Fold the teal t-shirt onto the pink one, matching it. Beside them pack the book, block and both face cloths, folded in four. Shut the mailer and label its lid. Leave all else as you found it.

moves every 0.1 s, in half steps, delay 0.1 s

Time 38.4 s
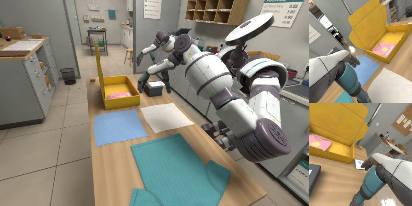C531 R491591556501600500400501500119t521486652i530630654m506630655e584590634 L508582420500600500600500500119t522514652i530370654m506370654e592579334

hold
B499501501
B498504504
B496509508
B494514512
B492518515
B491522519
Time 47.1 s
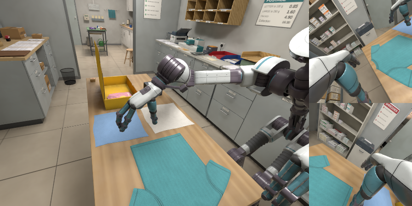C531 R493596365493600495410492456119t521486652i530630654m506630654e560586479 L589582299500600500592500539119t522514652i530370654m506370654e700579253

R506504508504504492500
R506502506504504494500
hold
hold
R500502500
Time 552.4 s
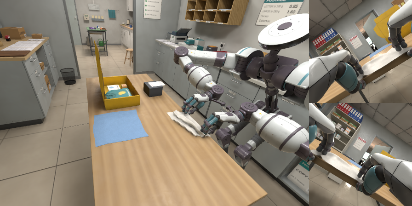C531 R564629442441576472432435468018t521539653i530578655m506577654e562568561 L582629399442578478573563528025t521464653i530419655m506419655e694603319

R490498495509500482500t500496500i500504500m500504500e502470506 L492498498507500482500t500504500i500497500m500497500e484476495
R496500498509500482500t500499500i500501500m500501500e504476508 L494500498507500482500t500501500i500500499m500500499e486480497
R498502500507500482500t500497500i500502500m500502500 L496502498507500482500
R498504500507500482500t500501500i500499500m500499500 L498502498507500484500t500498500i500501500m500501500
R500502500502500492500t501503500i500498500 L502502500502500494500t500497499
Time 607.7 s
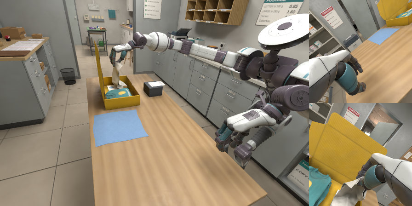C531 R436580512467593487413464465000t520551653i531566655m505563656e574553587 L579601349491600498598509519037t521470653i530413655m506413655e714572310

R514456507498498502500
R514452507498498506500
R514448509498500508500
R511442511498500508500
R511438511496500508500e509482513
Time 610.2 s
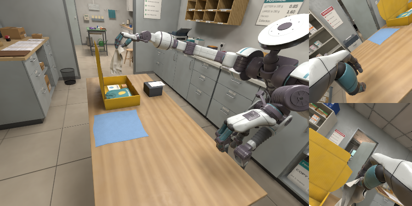C531 R433562553437573473433432471000t520551653i531565655m505563656e590561610 L579601349491600498598509519037t521470653i530413655m506413655e714572310

R510568507500500504500e515516517
R512558505e513510515
R514548507498500502500
R514540505
R508522502
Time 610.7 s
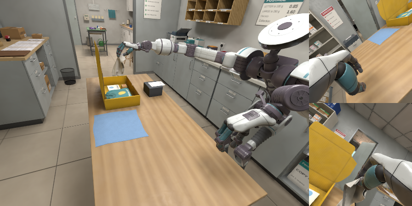C531 R435577555435571473435430472000t520551653i531565655m505563656e595565615 L579601349491600498598509519037t521470653i530413655m506413655e714572310

R504506500
hold
hold
hold
hold
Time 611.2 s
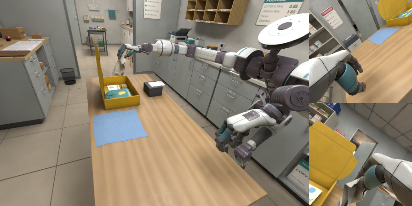C531 R437581556435571472435429472000t520551653i531565655m505563656e596566616 L579601349491600498598509519037t521470653i530413655m506413655e714572310

hold
R510514505
R520528509
R525534511
R527532510500500500500
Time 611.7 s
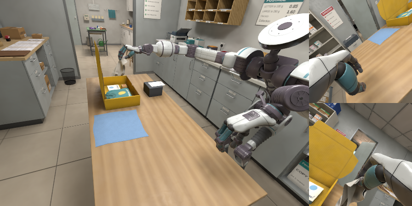C531 R439584557435571472435430472000t520551653i531565655m505563656e598567617 L579601349491600498598509519037t521470653i530413655m506413655e714572310

R529530512
R529528510
R529530512
R529530512
R531530512
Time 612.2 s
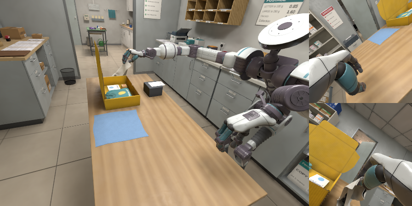C531 R446592560435571473435429472000t520551653i531565655m505563656e604568623 L579601349491600498598509519037t521470653i530413655m506413655e714572310

R531530512
R529530510
R527530510
R524524505
R520518505
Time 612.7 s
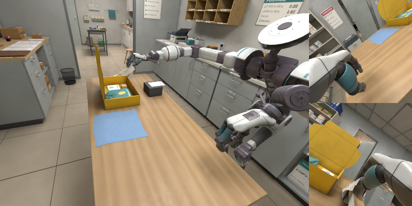C531 R454600564435571472435429472000t520551653i531565655m505563656e611568628 L579601349491600498598509519037t521470653i530413655m506413655e714572310

R518514503
R516512503
R514514505
R514512505
R512510503
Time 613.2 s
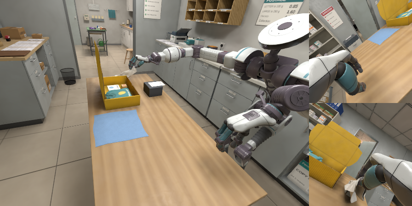C531 R459604565436571472435430472000t520551653i531565655m505563656e615569630 L579601349491600498598509519037t521470653i530413655m506413655e714572310

R512508501
R512510501
R512510503
R510504503e510496505 Le502490502
R512504503e510508503 Le510466505
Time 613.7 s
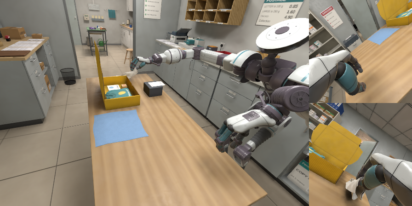C531 R462607566436571472435430472000t520551653i531565655m505563656e618573632 L579601349491600499598509519037t521470653i530413655m506413655e712576310

R516522503e510518503
R516550507e514536505
R515560513e518546507
R519550517
R525538521
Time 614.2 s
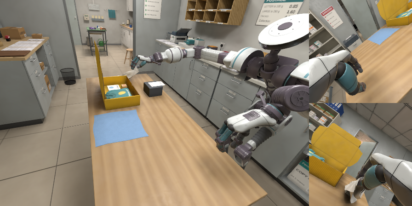C531 R463605565436571472435430472000t520551653i531565655m505563656e619572632 L579601349491600498598509519037t521470653i530413655m506413655e714572310

R529532524
R531530524
R533530526
R534528528
R536524528
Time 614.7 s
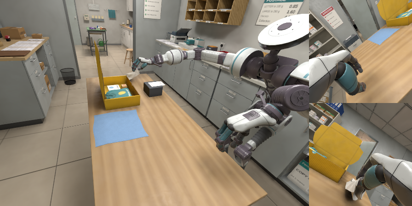C531 R466609566436571472435430472000t520551653i531565655m505563656e621576633 L579601349491600498598509519037t521470653i530413655m506413655e714572310

R538520528
R540518528
R544518529
R546518529
R550516529
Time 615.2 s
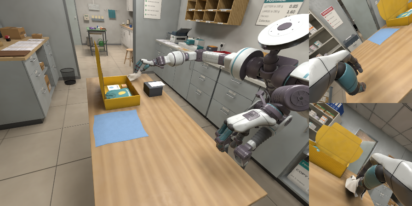C531 R470612569435571472435429473000t520551653i531565655m505563656e627579636 L579601349491600498598509519037t521470653i530413655m506413655e714572310

R556518529
R560518530
R559516527
R551514523
R541512516
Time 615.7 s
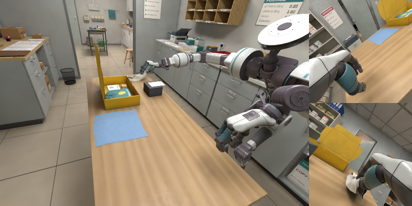C531 R485617576435571473435429473000t520551653i531565655m505563656e641583640 L579601349491600499598509519037t521470653i530413655m506413655e714572310

R537514516500498498500
R535512514
R535512514
R533508514500500498500
R533510516
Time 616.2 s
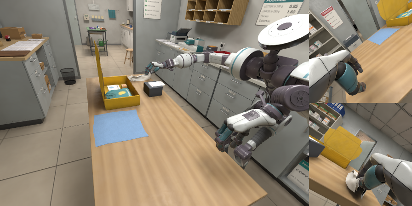C531 R495620581435571473435430472000t520551653i531565655m505563656e652583643 L579601349491600499598509519037t521470653i530413655m506413655e714572310

R531508512
R527506512
R516504507
hold
hold
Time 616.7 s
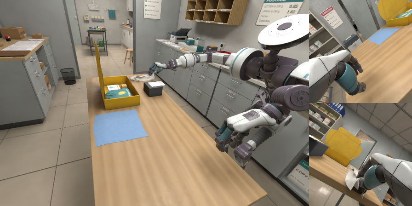C531 R503621584436572473434430472000t520551653i531565655m505563656e659582645 L579601349491600498598509519037t521470653i530413655m506413655e714572310

hold
hold
hold
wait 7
Re498492502
hold
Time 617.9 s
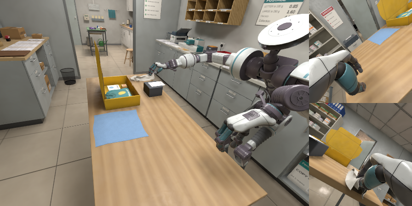C531 R503621584436572473434430472000t520551653i531565655m505563656e659582645 L579601349491600498598509519037t521470653i530413655m506413655e714572310

Re498492502
R500500500502500500500e496486502
Re496484502
Re496482502
R502502500e498482502
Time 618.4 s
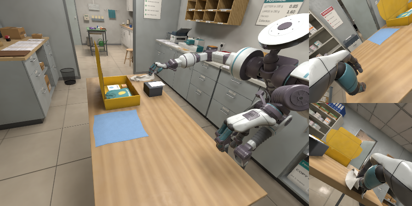C531 R503621584436572473434431472000t520551653i531565655m505563656e658579645 L579601349491600498598509519037t521470653i530413655m506413655e714572310

R510494505500500496500e504476502
R521488511502500492500e516462507
R527484514505500490500e518448505
R527486510505500490500e514440505 Le498502500
R526484507502500492500e510438501
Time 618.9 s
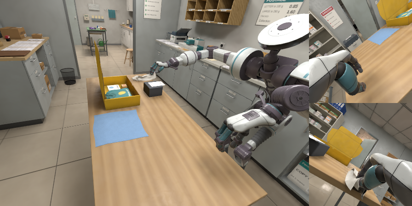C531 R507620586440576475430434470000t520551653i531565655m505563656e661570646 L579601349491600498598509519037t521470653i530413655m506413655e714572310

R521486511502502492500
R513488517504504494500e518492501
R511490511504502494500e522530503 Le502496500
R514496501502496494500e524542501
R516496497500496496500e516530501
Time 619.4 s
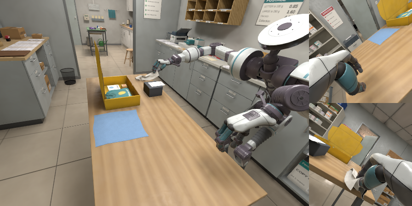C531 R512616589444580478426440470000t520551653i531565655m505563656e665565647 L579601349491600498598509519037t521470653i530413655m506413655e714572310

R514494501500498496500e514512501
R518490505502500494500e518508501
R529484512505500490500e530514502
R539480518505500486500e536530500
R545476519505500484500e540536500
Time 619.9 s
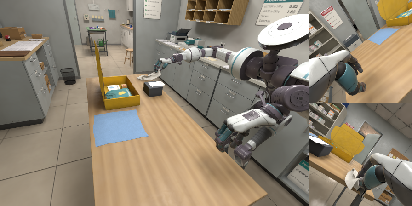C531 R518614590449584479423445467000t520551653i531565655m505563656e671570647 L579601349491600499598509519037t521470653i530413655m506413655e714572310

R547478521507500484500e538524498
R545478519507500486500e536500500
R543482518507500484500e528492500
R537480516507500484500
R529486512507500484500
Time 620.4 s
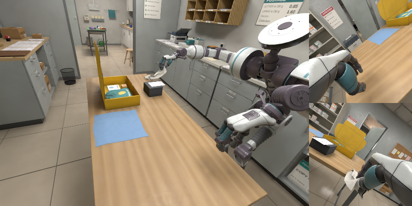C531 R531608596461591484416458465000t520551653i531565655m505563656e681573647 L579601349491600498598509519037t521470653i530413655m506413655e714572310

R518488507505500484500
R508494504505500484500e484508501
R494498498507500482500e464508500
R480502491509500480500
R469508486509498480500
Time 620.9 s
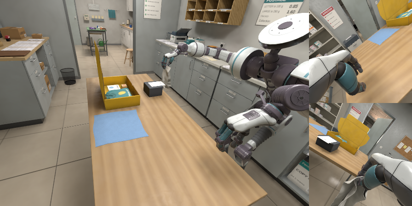C531 R535606598474596489411472463000t520551653i531565655m505563656e679573647 L579600349491600498598509519037t521470653i530413655m506413655e714572310

R461506484509500482500
R463510484509500480500e422496494
R465510484507500482500e426506492
R467510486507500488500
R469510486504500492500
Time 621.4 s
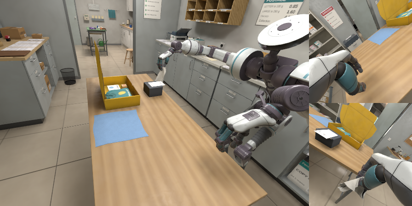C531 R527609594492600496408491461000t520551653i531566655m505563656e660571646 L579601349491600498598509519037t521470653i530413655m506413655e713573310

R471512486504500494500
R471514488504500494500
R471518488504500494500
R475516489502500494500
R486508493
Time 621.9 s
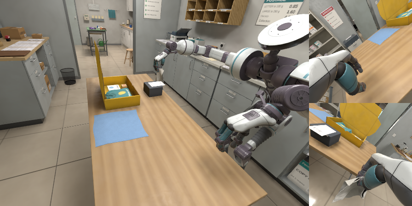C531 R520612591498600499408498461000t520552653i531566655m505563656e648569644 L579601349491600498598509519037t521470653i530413655m506413655e713572310

hold
hold
hold
hold
hold
